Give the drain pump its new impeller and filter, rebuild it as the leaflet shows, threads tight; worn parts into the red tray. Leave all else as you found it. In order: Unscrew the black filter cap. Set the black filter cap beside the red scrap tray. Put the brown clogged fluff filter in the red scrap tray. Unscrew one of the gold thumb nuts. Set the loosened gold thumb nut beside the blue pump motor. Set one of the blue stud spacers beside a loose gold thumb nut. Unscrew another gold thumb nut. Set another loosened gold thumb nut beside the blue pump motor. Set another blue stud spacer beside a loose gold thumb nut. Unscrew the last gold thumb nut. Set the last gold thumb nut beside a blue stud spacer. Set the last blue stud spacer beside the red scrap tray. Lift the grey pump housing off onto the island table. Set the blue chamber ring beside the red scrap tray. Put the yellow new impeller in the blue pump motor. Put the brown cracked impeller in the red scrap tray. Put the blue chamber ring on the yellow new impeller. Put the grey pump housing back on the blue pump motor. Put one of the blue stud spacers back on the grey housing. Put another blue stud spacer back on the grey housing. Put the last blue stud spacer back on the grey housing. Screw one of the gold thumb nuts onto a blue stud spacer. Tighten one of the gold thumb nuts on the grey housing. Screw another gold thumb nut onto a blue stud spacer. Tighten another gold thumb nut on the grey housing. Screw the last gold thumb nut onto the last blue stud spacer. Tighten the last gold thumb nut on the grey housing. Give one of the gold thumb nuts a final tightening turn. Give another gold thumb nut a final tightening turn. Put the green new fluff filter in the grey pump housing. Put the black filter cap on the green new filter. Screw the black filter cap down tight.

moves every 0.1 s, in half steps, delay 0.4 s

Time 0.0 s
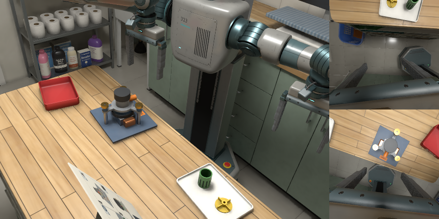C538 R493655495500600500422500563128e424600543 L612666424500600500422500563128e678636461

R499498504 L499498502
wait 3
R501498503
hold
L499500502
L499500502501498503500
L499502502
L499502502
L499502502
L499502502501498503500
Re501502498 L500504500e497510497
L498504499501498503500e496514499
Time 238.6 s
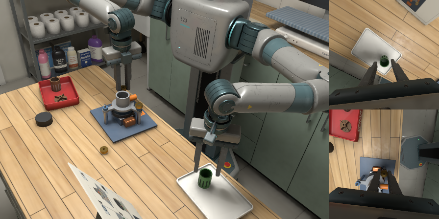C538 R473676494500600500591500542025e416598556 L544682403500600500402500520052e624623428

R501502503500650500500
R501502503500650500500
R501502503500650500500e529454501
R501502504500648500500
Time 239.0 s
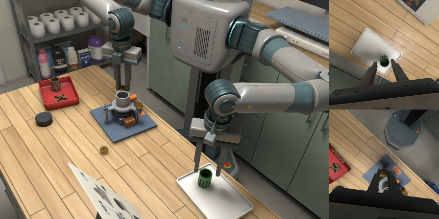C538 R473676494500600500591500460025e418592557 L544682403500600500402500520052e624623428

R501502504500642500500
R499502504500602500500
R499502504500558500500
hold
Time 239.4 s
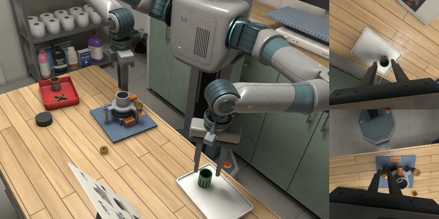C538 R473676494500600500530500405025e422584558 L544682403500600500402500520052e624623428

hold
hold
hold
R499502502500498500510
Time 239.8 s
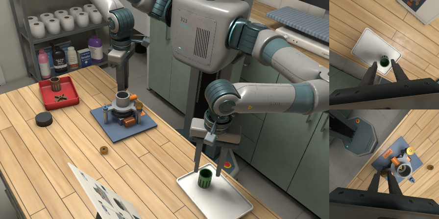C538 R473676494500600500467500405025e426578558 L544682403500600500402500520052e624623428

hold
hold
hold
R501498504500474500500
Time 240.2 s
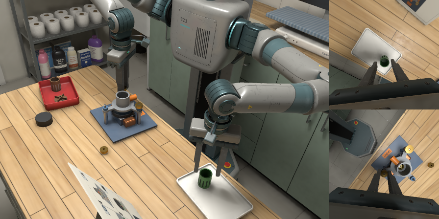C538 R473676494500600500465500407025e426578558 L544682403500600500402500520052e624623428

R501498504500428500500
R501498504500384500500e475540492
R499496502500358500500
R499496502500350500500
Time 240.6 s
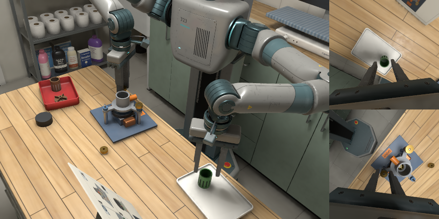C538 R473676494500600500465500406035e426578558 L544682403500600500402500520052e624623428

R501498503500348500500
R501498503500348500500e477548494
R499498502498346499500
R499498504498346499500
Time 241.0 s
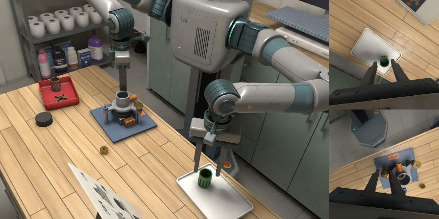C538 R473676494500600500526500403035e423583558 L544682403500600500402500520052e624623428

R499500504500346500500
R499500504500348500500e486542491
R501500503500348500500
R501498503500348500500
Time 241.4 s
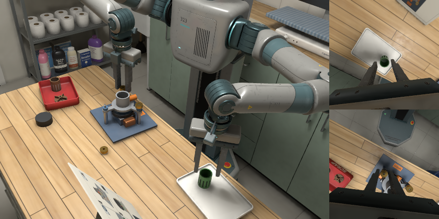C538 R473676494500600500590500457035e419590557 L544682403500600500402500520052e625623428

R501498503500346500500
R499498504500346500500e491540491
R499500502500346500500
R499500502500348500500
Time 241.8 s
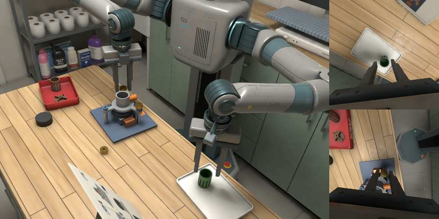C538 R473676494500600500591500541035e416597556 L544682403500600500402500520052e625623428

R501500503500348500500e494534492
R499498502500346500500
R499498504500346500500
R501498504500346500500e494534494
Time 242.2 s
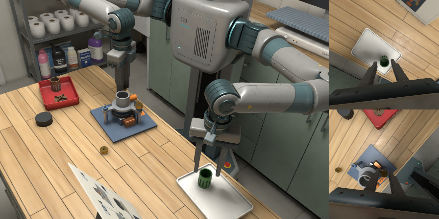C538 R473676494500600500528500596035e414604555 L544682403500600500402500520052e625623428

R501498504500348500500
R501498503500372500465
R499500502500418500500
hold
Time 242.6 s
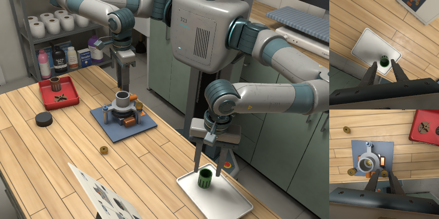C538 R473676494500600500445500583035e413609554 L544682403500600500402500520052e625623428

hold
R499500502500524500500
R499500502500572500500e504484501
R499500502500614500500
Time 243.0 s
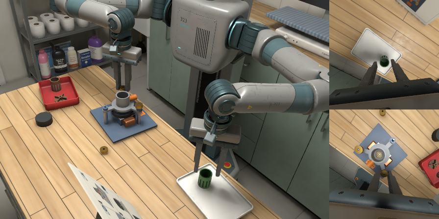C538 R473676494500600500405500532026e412614553 L544682403500600500402500520052e625623428

R499500502500640500500
R499500502500648500500e504470506
R499500502500650500500
R499500502500652500500
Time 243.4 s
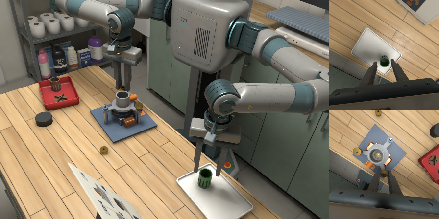C538 R473676494500600500413500549026e413614553 L544682403500600500402500520052e624623428

R499500502500652500500
R499500504500652500500e509466503
R499500504500650500500
R499500504500650500500
